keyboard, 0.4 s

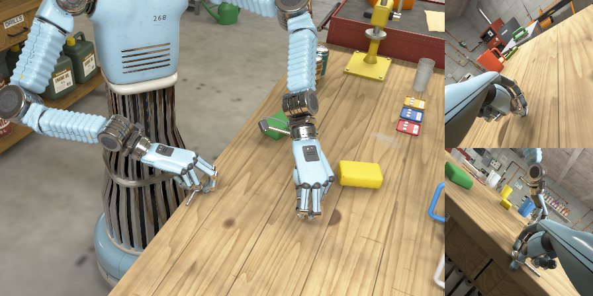R -33 795 879, 23 97 -5, 95 -23 -19, 33, tips 16 65 127, 26 114 127, 7 114 127, -10 63 72, -21 60 62. L 223 760 777, -2 100 5, -20 -5 98, 5, tips 16 -78 126, 26 -98 128, 6 -100 127, -9 -64 58, -22 -63 51. Camera 806, 3 61 80, 100 -4 0

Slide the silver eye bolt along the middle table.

R> f1 x4 thumb 0 4 1 index -1 -4 1 middle 0 -5 0 L> x5
